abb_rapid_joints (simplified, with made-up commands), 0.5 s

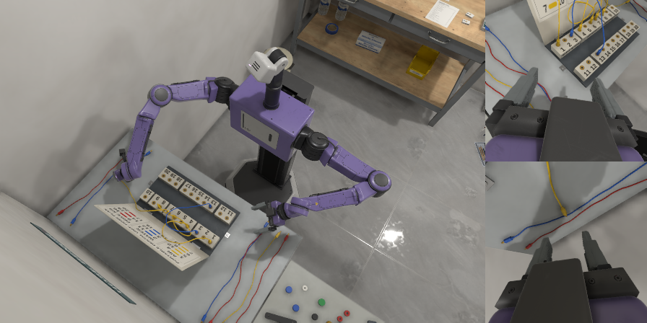R joints 113 37 45 71 -65 -99 -9, 616 -432 986, 4 -57 -82, 93 -27 24, 54. L joints 103 97 77 139 -72 -45 1, 444 215 1056, 53 -59 -61, -75 -66 -1, 94. Torso joints 773. Base. Camera 829 405 2477, -36 -25 -90, -59 81 1
T_ROB_R: MoveAbsJ [112.9,37.3,45.2,71.4,-64.7,-98.8,-9.2], v10, fine, tool0;
T_ROB_R: g_MoveTo 54.4;
T_ROB_L: MoveAbsJ [102.8,97.0,76.7,138.5,-71.6,-45.3,0.8], v10, fine, tool0;
T_ROB_L: g_MoveTo 94.0;
Set_torso [772.7];
Set_base [0.0,0.0,0.0];

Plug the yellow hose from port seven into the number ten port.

T_ROB_R: MoveAbsJ [96.4,25.8,41.9,48.2,-68.0,-101.5,-27.3], v200, fine, tool0;
T_ROB_L: MoveAbsJ [102.8,97.2,76.8,138.6,-71.5,-45.4,0.8], v10, fine, tool0;
